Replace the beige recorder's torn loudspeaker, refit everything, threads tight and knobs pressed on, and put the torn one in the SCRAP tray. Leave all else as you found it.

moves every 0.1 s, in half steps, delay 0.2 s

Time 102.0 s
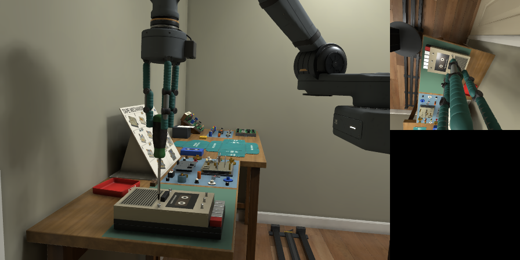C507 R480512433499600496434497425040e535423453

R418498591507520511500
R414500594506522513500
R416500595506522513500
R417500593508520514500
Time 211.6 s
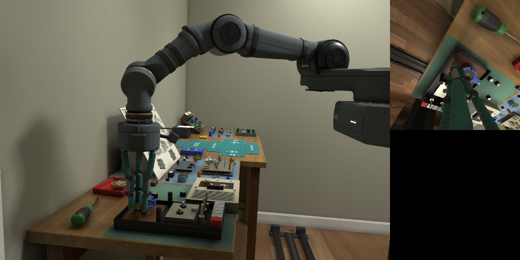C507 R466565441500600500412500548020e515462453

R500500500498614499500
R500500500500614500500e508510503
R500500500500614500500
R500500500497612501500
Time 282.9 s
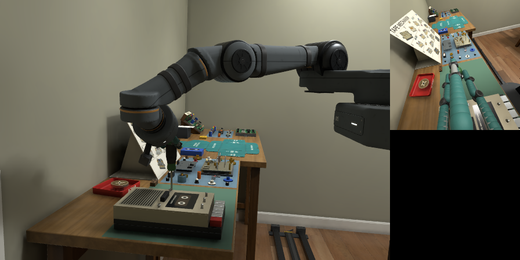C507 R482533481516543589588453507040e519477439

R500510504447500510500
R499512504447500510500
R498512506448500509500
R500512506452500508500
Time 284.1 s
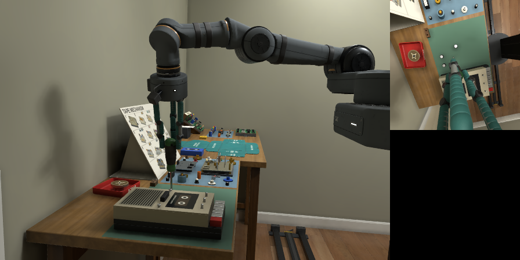C507 R483534482505596526593486534040e537465472

hold
hold
R499488502
R499464502
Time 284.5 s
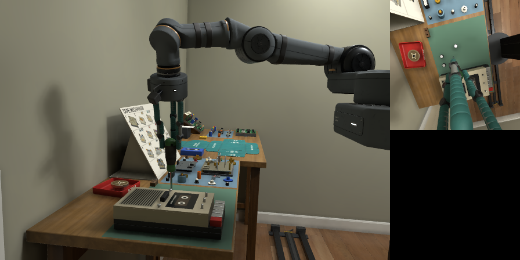C507 R483534482505596526593486534040e537465473

R499424502
R501398498499494497500
R501404492496472492500
R500428487494446487500e503448499
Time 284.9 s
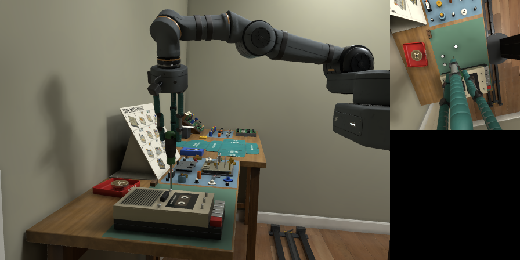C507 R483526483504597526593487534040e538459473

R502460482492422482500
R502488477488404481500
R501500475488396481500
R501500475487396483500e506478502
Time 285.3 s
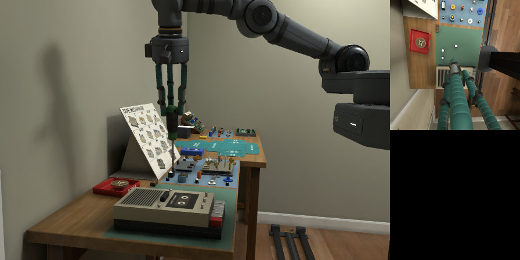C507 R483510480503597522572482567040e538446473

R501498475488396485500e506486502
R502500477488396487500
R502500477489396490500
R502500477488394491500
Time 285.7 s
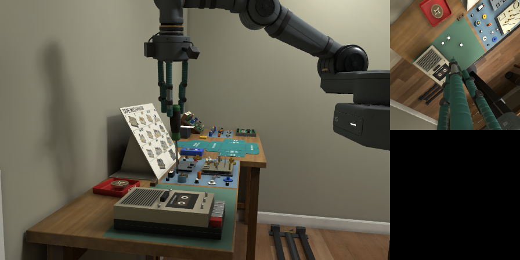C507 R483510474502599514500486599040e540441473

R501498475489394494500e506486502
R501498475491394497500e508490501
R502498477491394497500e508486503
R502498477492396499500e506486502
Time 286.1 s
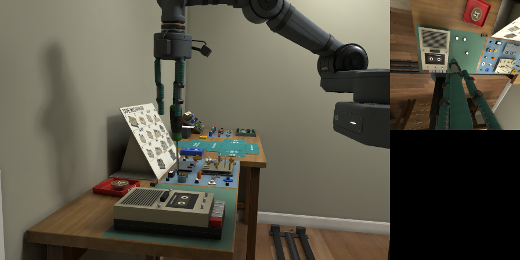C507 R483510469500600505428496569040e541437474

R501500479491400501500e503490503
R503504480492408504500e501494503
R500512483494436504500e504502501
R499524485497466503500
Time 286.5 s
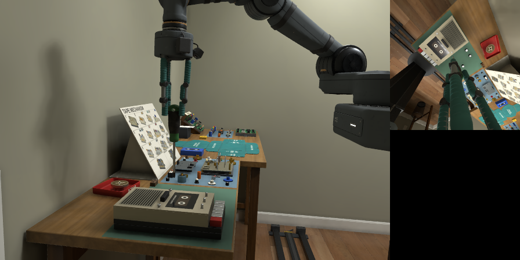C507 R484510464499600497400499498040e542434474

R499518491
R499506497500498500500
hold
hold
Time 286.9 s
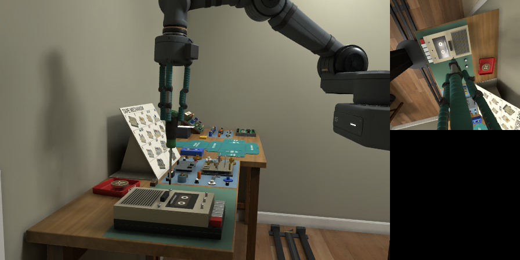C507 R483513461498600494406496466040e543436474

hold
hold
R500498500500498500500
hold
hold
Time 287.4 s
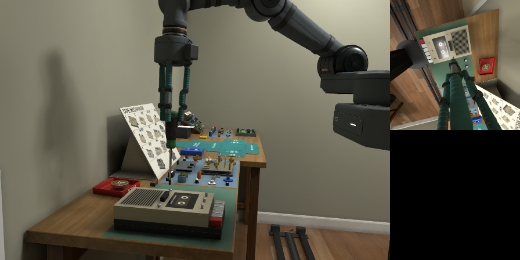C507 R483513461499600494406497466040e543436474

R500500500
R500502500
R501508503
R502514505
R501514503
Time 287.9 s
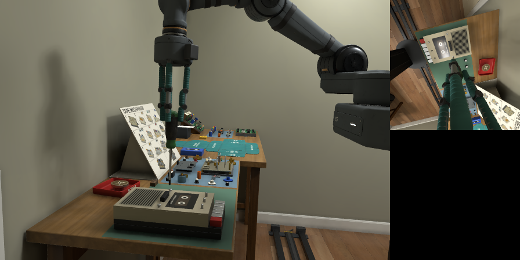C507 R483513461499600494406497465040e543436474

R500512500
R500510500
R500508500502508501500
R495510502500550500500
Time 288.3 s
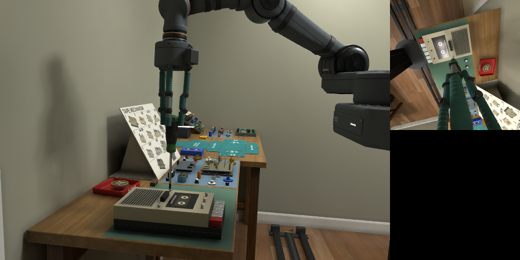C507 R484516461499600494406497466040e543437475

R491510507500594500500
R490510511498614499500
R491510512498618499500
R493510512500618500500
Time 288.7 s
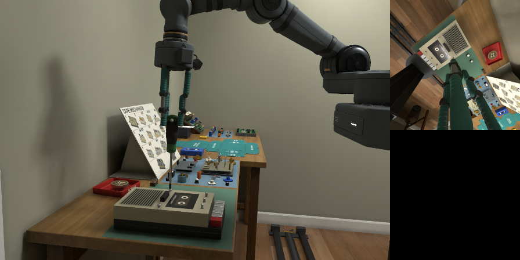C507 R483516462496600495401497512040e543437474

R498510512500618500500
R501510515498618499500
R503510514499618497500
R506510513499618497500
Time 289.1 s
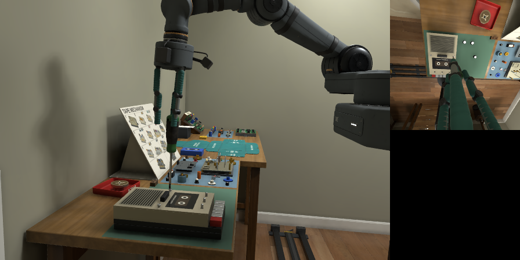C507 R482516464493600500447497585040e544439474

R505508510500618500500
R508506507500618500500
R511506506500618500500
R511506504500618500500
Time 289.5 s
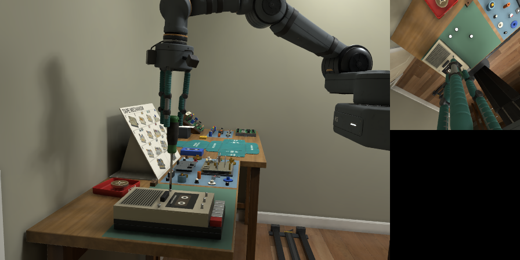C507 R483517467497600504533497594040e543440474

R512506502500616500500
R513504499500616500500
R512504496501618498500
R510504495499618497500
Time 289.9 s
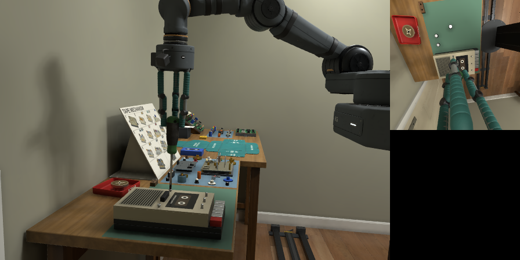C507 R485517467501600505594498534040e543442473

R509504493499618497500
R508504490498618499500
R507504488498618499500
R502504488499618497500
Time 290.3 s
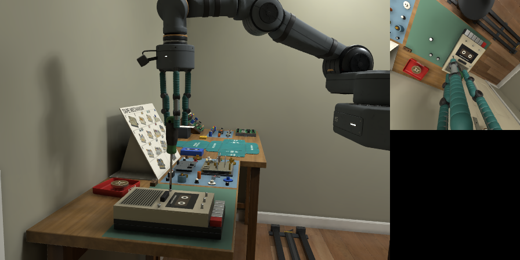C507 R487517465504600502579498439040e542446473

R498504489499610497500
R498504493499568497500
hold
R503504499498504499500
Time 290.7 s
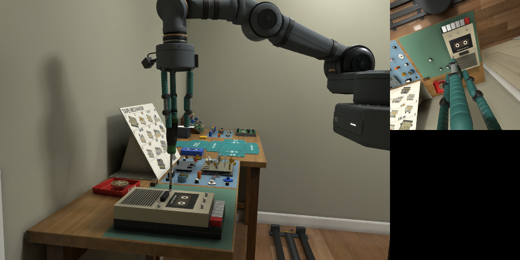C507 R487517463505600499520498402040e541449473

Re487558500
Re485558499
hold
hold
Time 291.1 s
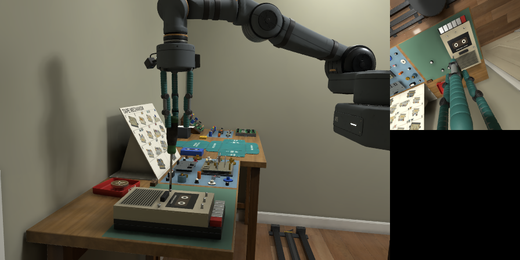C507 R487517463504600498516497401040e542450474

R500496500
R502488501500490500500
R502488505500450500500
R503494510502406501500
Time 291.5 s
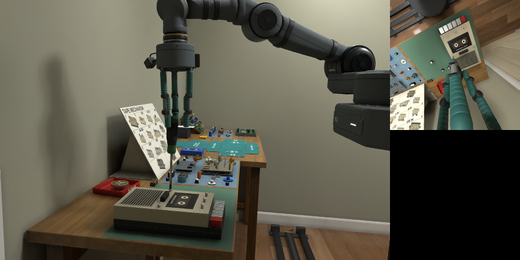C507 R487517463505600498517497401040e541449474

R500498511502388501500
R498500512502386501500
R494498511500384500500e502488501
R492498510500384500500
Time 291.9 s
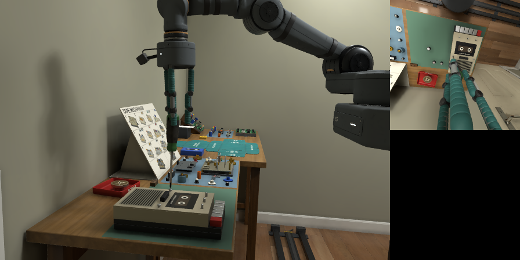C507 R488515465505600502576497435040e542445474

R490500509502384501500
R489500507502384501500
R489498502500384500500
R489498500500384500500
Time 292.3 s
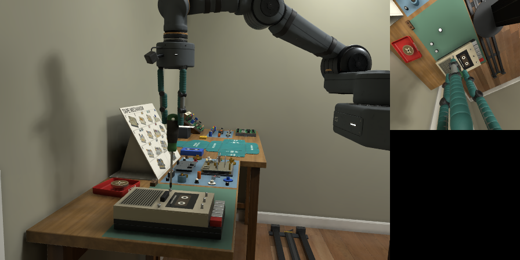C507 R486516467502600505598497518040e542441474

R488498498502384501500e504492500
R489500494502382501500
R490500492500382500500
R492500493501384498500
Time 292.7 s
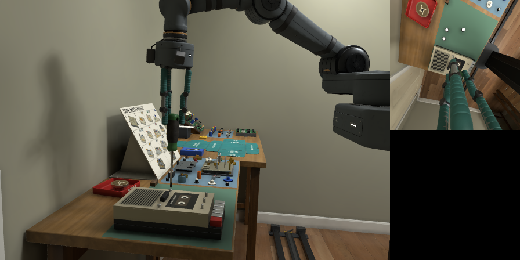C507 R483515467497600504548497588040e543438473

R495500492503384499500
R496498488502384501500e498494499
R500498487500384500500e501496503
R502500488500384500500e499490502
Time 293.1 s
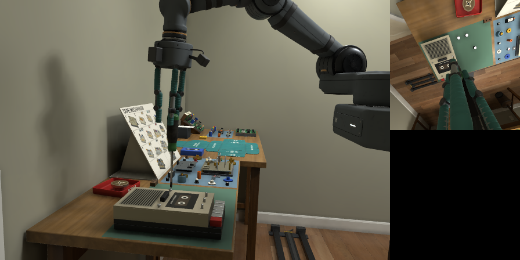C507 R482515465495600501462497592040e543434474

R504500489500384500500e497490501
R506500489503384499500e494496498
R509500493503382499500
R510500495500390500500
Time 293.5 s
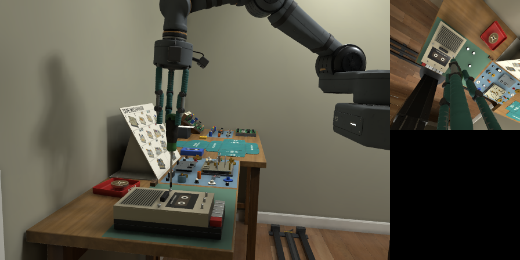C507 R482515463496600497404497529040e543433474

R505500498500432500500
hold
hold
R501498498500500500500
